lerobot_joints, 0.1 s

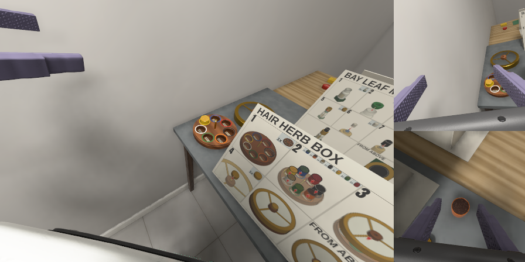R joints 99 90 -115 53 -68 44 -20, 429 -806 100, 54 -23 -81, -40 -92 -1, 68. L joints 25 60 50 144 -84 94 10, 360 294 449, 88 -38 -29, -45 -85 -25, 128. Torso joints 401. Base. Camera 148 14 519, 66 12 -74, 18 -98 0
{"right_j1.pos": 99.4, "right_j2.pos": 89.7, "right_j3.pos": -114.6, "right_j4.pos": 52.8, "right_j5.pos": -68.1, "right_j6.pos": 44.1, "right_j7.pos": -20.4, "right_grip.pos": 53, "left_j1.pos": 25.0, "left_j2.pos": 59.8, "left_j3.pos": 49.5, "left_j4.pos": 143.7, "left_j5.pos": -83.8, "left_j6.pos": 93.8, "left_j7.pos": 10.0, "left_grip.pos": 100, "t1.pos": 400.9, "forward.pos": 0.0, "left.pos": 0.0, "turn_left.pos": 0.0}

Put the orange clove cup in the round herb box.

{"right_j1.pos": 93.8, "right_j2.pos": 85.6, "right_j3.pos": -117.5, "right_j4.pos": 47.7, "right_j5.pos": -59.4, "right_j6.pos": 38.9, "right_j7.pos": -22.9, "right_grip.pos": 53, "left_j1.pos": 25.0, "left_j2.pos": 59.8, "left_j3.pos": 49.6, "left_j4.pos": 143.7, "left_j5.pos": -83.7, "left_j6.pos": 93.8, "left_j7.pos": 10.0, "left_grip.pos": 100, "t1.pos": 400.9, "forward.pos": -0.1, "left.pos": 0.1, "turn_left.pos": 0.0}
